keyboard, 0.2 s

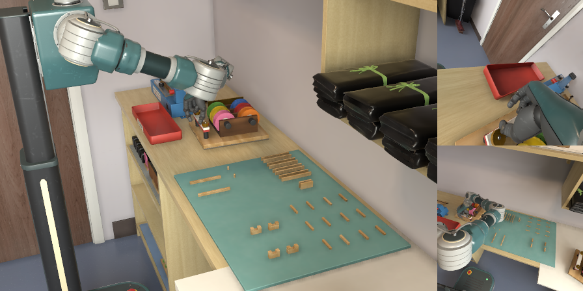R -114 749 1817, -1 100 0, -83 0 56, 16, tips 17 26 124, 16 70 126, 7 43 74, -10 40 66, -22 39 59. Base. Camera 833, -2 43 90, 100 4 0

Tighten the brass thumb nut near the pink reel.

> d4 w2 z9 thumb -1 -1 1
